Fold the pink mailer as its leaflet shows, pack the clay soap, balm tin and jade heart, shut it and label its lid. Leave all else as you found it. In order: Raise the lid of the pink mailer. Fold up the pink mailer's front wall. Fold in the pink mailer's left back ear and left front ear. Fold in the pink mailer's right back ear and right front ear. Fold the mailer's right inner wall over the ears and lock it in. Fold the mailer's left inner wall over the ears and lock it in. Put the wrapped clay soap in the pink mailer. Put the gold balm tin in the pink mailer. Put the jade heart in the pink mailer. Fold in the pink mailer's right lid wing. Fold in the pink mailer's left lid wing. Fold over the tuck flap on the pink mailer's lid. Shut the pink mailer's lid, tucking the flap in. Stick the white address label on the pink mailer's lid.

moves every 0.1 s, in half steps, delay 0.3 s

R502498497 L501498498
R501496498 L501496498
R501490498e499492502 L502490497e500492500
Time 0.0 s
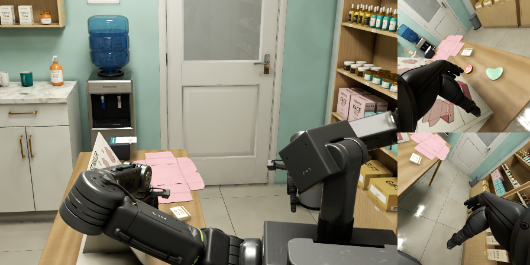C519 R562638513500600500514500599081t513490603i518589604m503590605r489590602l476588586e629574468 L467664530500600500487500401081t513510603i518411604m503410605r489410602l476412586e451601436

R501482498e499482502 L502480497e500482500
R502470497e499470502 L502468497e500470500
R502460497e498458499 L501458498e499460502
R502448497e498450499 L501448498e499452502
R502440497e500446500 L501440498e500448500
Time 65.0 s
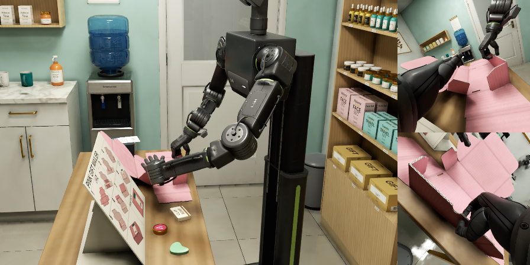C519 R483684688503600500404503472000t515526590i517538586m506538553r491536547l482535543e520633768 L466679639517579559546546425025t547413562i523379581m504371586r485379582l466397571e531624585

L504532527506492483500t497499500
L513530517502496492500t496498500
L517524512499500504500t499500500
L518518510497500516500t501501500
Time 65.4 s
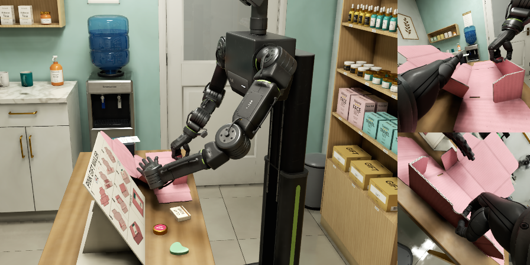C519 R483684688503600500404503472000t515526590i517538586m506538553r491536547l482535543e520633768 L464683647523572565559543432025t546412562i523379581m504371586r485379582l466397571e528627592

L518514510494500525500t501500500
L518514508494502532500
L518516508494506538500t500500501
L515516505495508534500t501501500e522510497
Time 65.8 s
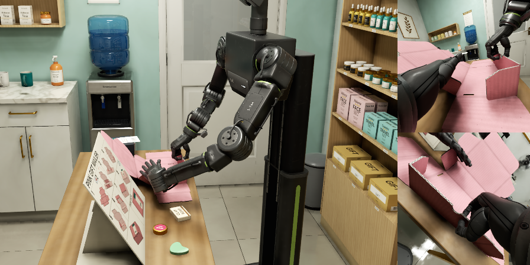C519 R483684688503600500404503472000t515526590i517538586m506538553r491536547l482535543e520633768 L467686648519574564557545431025t547413562i523379581m504371586r485379582l466396571e532629592

L510512503499506523500r500500501e511504499
Le502500501
L499506502t500499500r500500501
Lr501502502l500501502
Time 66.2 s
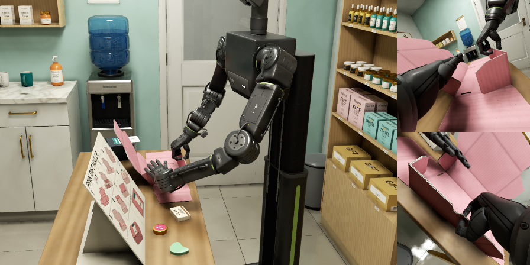C519 R483684688503600500404503472000t515526590i517538586m506538553r491536547l482535543e520633768 L469688649506578562545553429025t547413562i523379581m504371586r485378582l466396570e536631590

Lr501503503
Lr500504504l501502503
L499506502499502497500r499498497l501501502
Ll501502502
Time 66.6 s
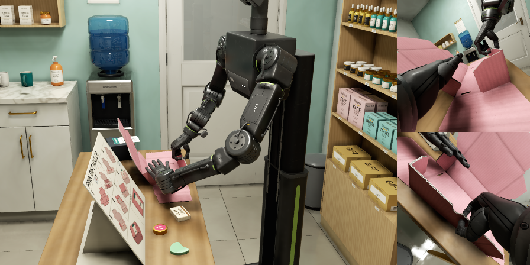C519 R483684688503600500404503472000t515526590i517538586m506538553r491536547l482535543e520633768 L469688649504578562544555429025t547413562i523379581m504371586r486380584l466395570e537631590

L501508503499502497500r499496494l500502503
L509510505498506506500r499497495
L519514506500510513500r499497495l500503503
L530514505501514515500r499497494l500502502
